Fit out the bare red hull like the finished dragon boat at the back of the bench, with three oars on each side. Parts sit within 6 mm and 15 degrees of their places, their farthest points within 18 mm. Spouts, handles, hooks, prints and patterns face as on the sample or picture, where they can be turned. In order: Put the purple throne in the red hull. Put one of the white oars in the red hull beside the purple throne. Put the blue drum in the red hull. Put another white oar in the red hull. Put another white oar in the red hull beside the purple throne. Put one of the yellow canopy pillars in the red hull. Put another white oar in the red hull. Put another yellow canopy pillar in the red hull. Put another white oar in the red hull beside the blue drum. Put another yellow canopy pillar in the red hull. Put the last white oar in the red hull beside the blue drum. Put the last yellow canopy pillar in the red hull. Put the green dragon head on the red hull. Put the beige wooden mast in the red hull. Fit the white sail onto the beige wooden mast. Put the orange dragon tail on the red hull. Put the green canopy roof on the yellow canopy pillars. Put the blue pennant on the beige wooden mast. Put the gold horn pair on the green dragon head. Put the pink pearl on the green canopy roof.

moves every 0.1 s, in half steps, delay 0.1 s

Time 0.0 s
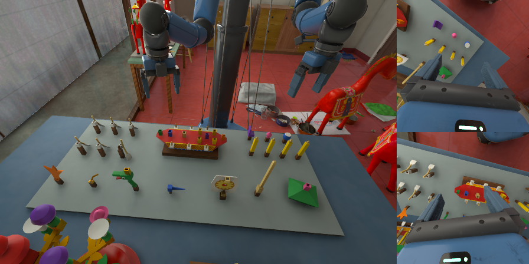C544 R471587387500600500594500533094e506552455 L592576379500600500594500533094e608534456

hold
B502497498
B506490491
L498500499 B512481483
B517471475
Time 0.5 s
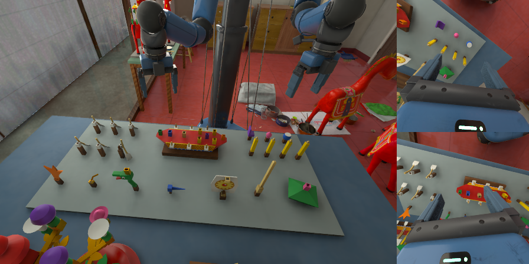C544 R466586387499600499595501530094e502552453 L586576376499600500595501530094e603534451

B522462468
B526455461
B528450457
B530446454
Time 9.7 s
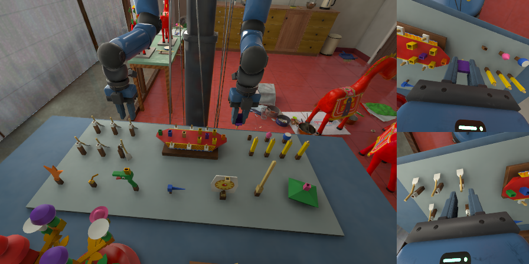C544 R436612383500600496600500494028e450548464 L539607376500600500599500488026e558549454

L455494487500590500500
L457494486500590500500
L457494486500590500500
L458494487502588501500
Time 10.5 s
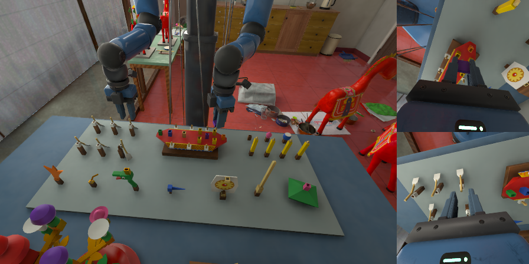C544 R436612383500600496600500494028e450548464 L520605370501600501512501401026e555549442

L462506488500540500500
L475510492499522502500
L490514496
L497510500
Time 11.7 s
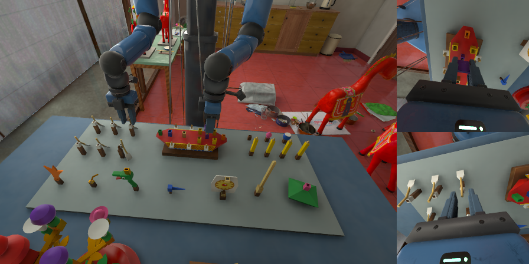C544 R436620383500600496600500494028e450549463 L515611369498600500493500400026e553549439

R500526500 L499516502
R500518500500502500480 L500518500
R500510500 L500518500
R500506500 L500514500
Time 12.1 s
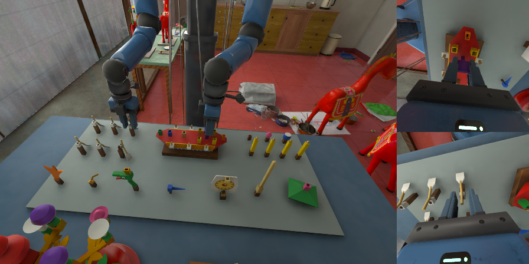C544 R436625383500600496600500493028e450549462 L515614369498600500493500400026e553549439

L500510500
hold
hold
hold
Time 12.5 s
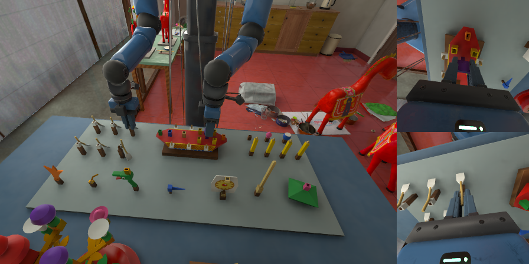C544 R436625383500600496600500493011e450549462 L515615369498600500493500400026e553549439

hold
R500500500500500500496
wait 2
R500488500 L500504500500500500512
R500476500 L500502500
R500462500
R501452498500498500500 L500500500
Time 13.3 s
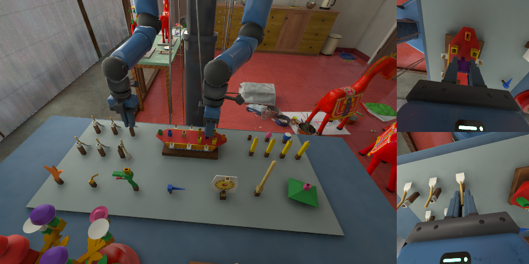C544 R436620383500600496600500493011e450549463 L515615369498600500493500400031e553549439

R507442495500488500500
R515438489500476500500 L500496500
R531446480502456501500 L500486500
R548460470502438501500 L500474500
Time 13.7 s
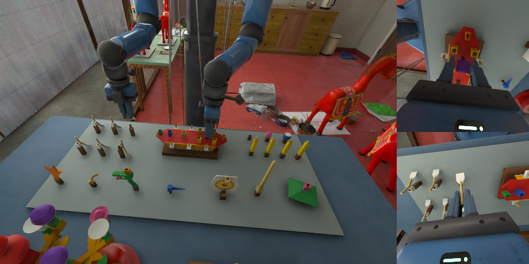C544 R439607381500600496599501512011e449549463 L515613369498600500493500400038e553549439

R557476462501428498500 L500460500
R561488461501422498500 L502452501
R564494461500418500500 L509452502500498500500
R566496462500416500500 L521458503500492500508
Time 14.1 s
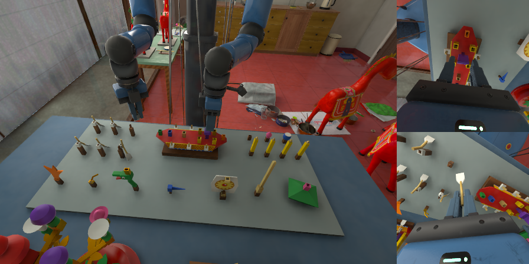C544 R453604372502600497576501565011e448549454 L515604369498600500493500400038e554549440

R566496465500418500500 L547474507502482501500
R567496469500418500500 L571492510502470501500
R570498471500418500500 L589508511502454501500
R571498474502418501500 L596518512499444502500
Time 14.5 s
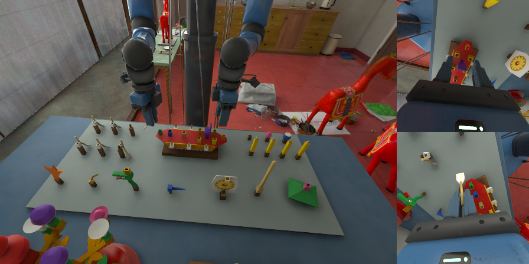C544 R468603365502600499522500597011e449549444 L530601371497600500516501401046e556549446

R571498474500418500500 L597524514499440502500
R571496477500418500500 L597524514499438502500
R573496481500418500500 L599524512499438502500
R573498484500418500500 L600526514497438500500
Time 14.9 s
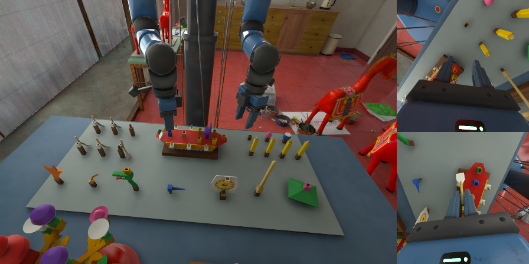C544 R484603360501600501461500592011e454548434 L551606373495600498559501419046e556549455

R573498487500418500500 L601526512497438500500
R574498488498418499500 L601526512497438500500
R573500490498418499500 L601526512497438500500
R570508493500420500500 L600526514498438499500
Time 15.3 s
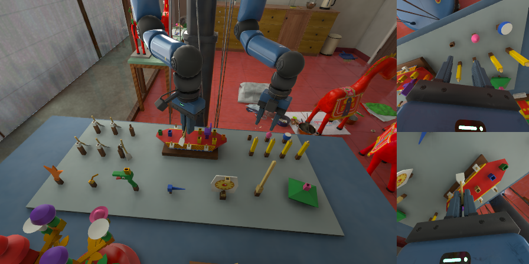C544 R500603357500600501414500551011e461545427 L573612376496600494589501454046e551548456

R563522495500430500500 L597524511498442499500
R555534495498444499500 L590526510498450499500
R535542496498464499500 L576526508498466499500
R518546497498480499500 L561526506498480499500
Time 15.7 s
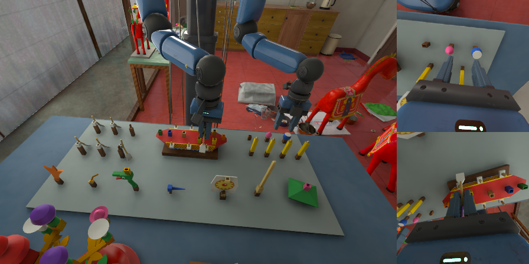C544 R512610356499600500401499511011e467543422 L592618379498600492599501489046e550549450

R508536499498490499500 L537524503
R503522500 L514518502
L504510501
R499502502
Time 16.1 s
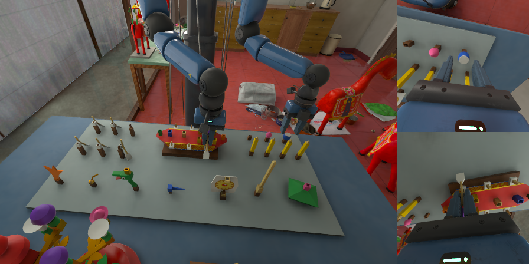C544 R513616356500600500400500506011e468542421 L598622379499600491600501493046e551549448

hold
hold
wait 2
R498502499 L500504500500498500500
R500506497503502500500 L500510500
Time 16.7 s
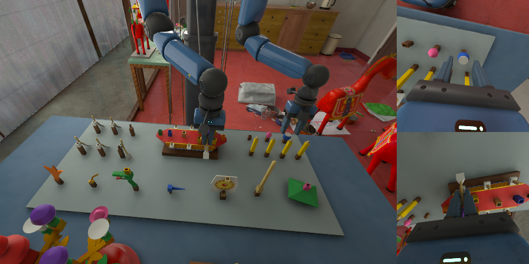C544 R513616356500600500400500507011e468542421 L598622379499600491600500493046e552549448

R500508497 L501516498
R500510500 L501520498
R499514502 L502520501
R500516500 L502518501
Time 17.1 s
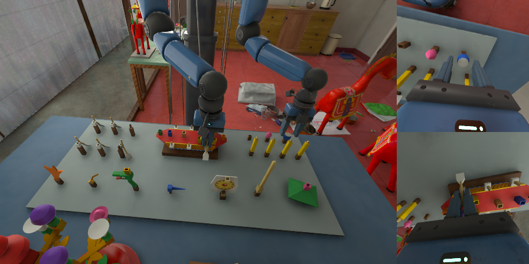C544 R513618356500600501400500507011e469542420 L598626379499600491600500494046e552549447

R500516500 L500514500
R500516500 L500510500501500498477
R500514500 L499506502
R500510500
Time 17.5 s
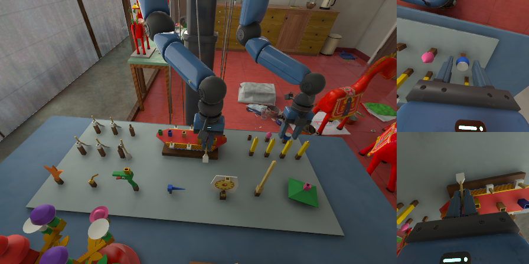C544 R513621356500600501400500507011e469541419 L598629379499600492600500494046e553549446

R500506500 L500502500
hold
L500500500
hold
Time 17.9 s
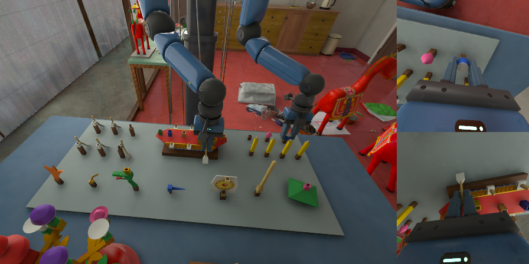C544 R513622356500600501400500507011e469541419 L598629379500600492600500494029e553549446

R500502500500500500500 L500500500500500500493
L500500500500500500504
hold
hold
R500502500500500500513 L500488500
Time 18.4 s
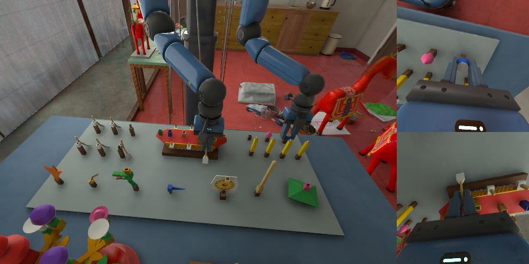C544 R513622356500600501400500507011e469541419 L598629379500600492600500494029e553549446

L500472500
R500500500 L497456500
L493444499500502500500
L477436501502508501500
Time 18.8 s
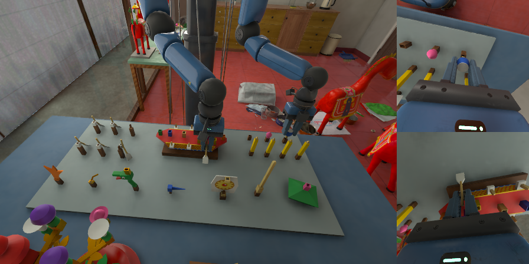C544 R513622356500600501400500507024e469541419 L597620379500600491600500493029e551549448

R500496500 L455438506503514503500
R500484500 L428454509507524504500
R499472502 L407472511510534506500
R499458502 L397486514515538508500
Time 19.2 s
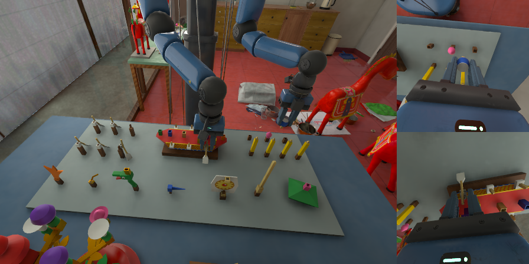C544 R513619356500600501400500507024e469542420 L583610381496600497597503476029e550549454

R497448500500502500497 L396494515517540507500
R493440499500506500500 L396496515519542506500
R484440500500514500500 L396496512519542506500
R463448499500536500500 L397496511516542503500
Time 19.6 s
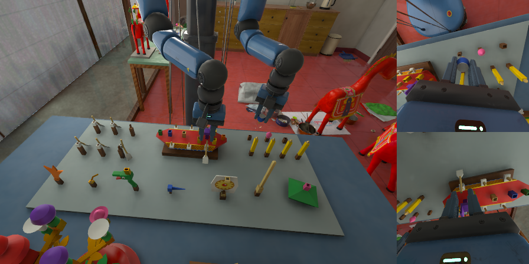C544 R511606356500600500401500513024e466543422 L560608384495599512585511448029e554548456

R439460500500558500500 L396496509513542501500
R422474498497576500500 L397496508507542498500
R411488499496588502500 L397496505504542498500
R406498500497592503500 L395496504499542502500
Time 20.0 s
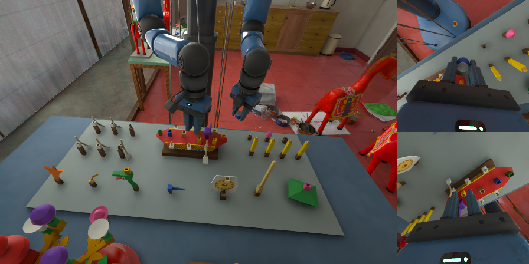C544 R495600355500600498422501563021e459546428 L538607386502598519565513425029e558549452

R405504499497594503500 L395496501493540505500
R406508497497594503500 L396498497491540508500
R408508499497592503500 L395498495488542511500
R406508500499592504500 L393496491487542512500
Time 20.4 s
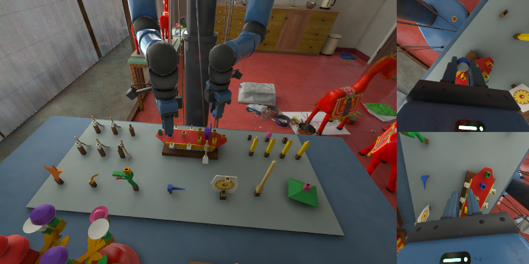C544 R474602355497600497482502598021e453548433 L516606386503599511538509408029e558549446

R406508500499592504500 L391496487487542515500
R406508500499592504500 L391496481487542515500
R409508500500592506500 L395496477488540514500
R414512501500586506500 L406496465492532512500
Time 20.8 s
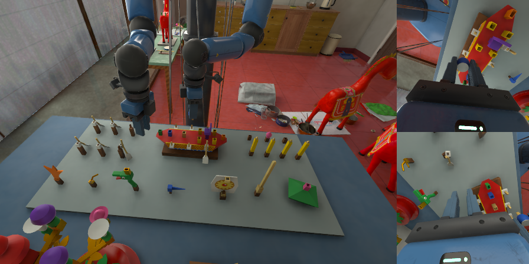C544 R453603355493600501550503587021e449548435 L493606382496600502507502400029e551549438

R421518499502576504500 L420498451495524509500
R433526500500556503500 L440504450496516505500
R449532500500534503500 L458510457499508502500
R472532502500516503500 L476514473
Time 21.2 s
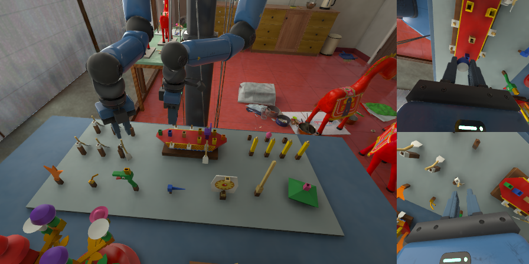C544 R438609355492600504582504557021e447548433 L479607372492600501494500400029e541547428

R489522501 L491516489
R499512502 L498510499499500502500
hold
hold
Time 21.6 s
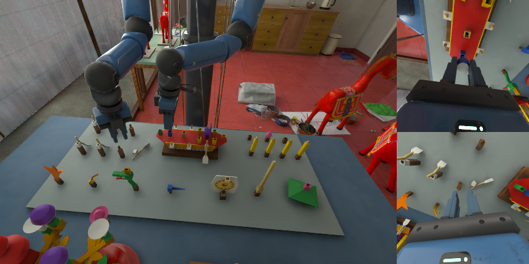C544 R437612356492600504583504555021e447548433 L478609371492600500494500400029e539547427

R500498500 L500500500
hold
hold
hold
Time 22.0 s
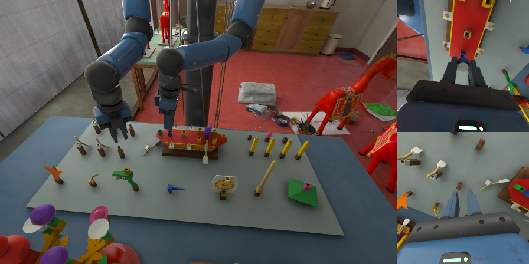C544 R437612355492600504583505556021e447548433 L478609371492600500494500400029e539547427

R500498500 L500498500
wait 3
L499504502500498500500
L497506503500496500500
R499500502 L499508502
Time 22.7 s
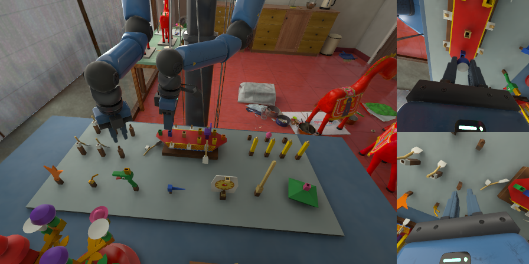C544 R437612355492600504583505556021e447548433 L477610371492600500496500400029e539547427

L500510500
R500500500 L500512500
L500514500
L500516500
